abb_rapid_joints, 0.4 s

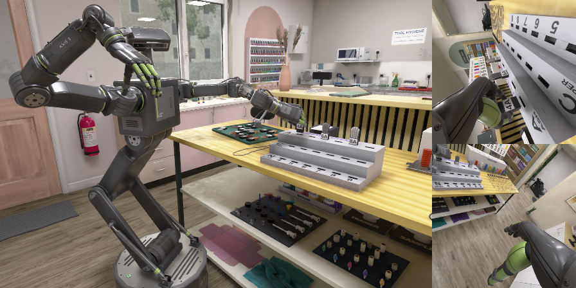R joints 55 109 -8 114 111 -92 20, 290 -425 351, 0 0 -100, 100 0 0, 96, tips 15 -12 123, 21 106 124, 4 106 125, -13 107 122, -28 104 102. L joints 93 16 -97 74 30 -77 22, 690 147 160, 37 75 -55, -90 44 0, 16, tips 16 -25 124, 15 -68 125, 6 -44 66, -10 -42 59, -21 -41 53. Torso joints 392. Base. Camera 779 -1074 421, -36 89 -28, 93 37 -2
T_ROB_R: MoveAbsJ [54.8,109.2,-8.3,114.1,110.9,-91.7,20.0], vmax, fine, tool0;
T_ROB_R: g_MoveTo 96.0;
T_ROB_R: Set_thumb [14.9,-12.0,123.1];
T_ROB_R: Set_index [21.1,105.6,124.2];
T_ROB_R: Set_middle [3.9,106.3,125.3];
T_ROB_R: Set_ring [-12.5,106.7,121.6];
T_ROB_R: Set_little [-28.2,104.4,102.2];
T_ROB_L: MoveAbsJ [93.4,16.3,-97.5,73.5,30.4,-77.4,21.9], vmax, fine, tool0;
T_ROB_L: g_MoveTo 15.7;
T_ROB_L: Set_thumb [15.6,-25.5,124.4];
T_ROB_L: Set_index [15.0,-67.8,125.3];
T_ROB_L: Set_middle [6.4,-44.5,66.1];
T_ROB_L: Set_ring [-9.6,-41.7,58.9];
T_ROB_L: Set_little [-21.4,-40.8,53.0];
Set_torso [392.5];
Set_base [0.0,0.0,0.0];

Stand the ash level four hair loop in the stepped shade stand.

T_ROB_L: MoveAbsJ [93.2,16.5,-97.6,74.0,30.1,-77.4,22.0], vmax, fine, tool0;
T_ROB_L: g_MoveTo 0.6;
T_ROB_L: Set_thumb [15.7,-30.3,123.4];
T_ROB_L: Set_index [15.6,-62.5,124.2];
T_ROB_L: Set_middle [6.4,-44.6,66.5];
T_ROB_L: Set_ring [-9.7,-41.6,59.3];
T_ROB_L: Set_little [-21.1,-40.8,53.0];
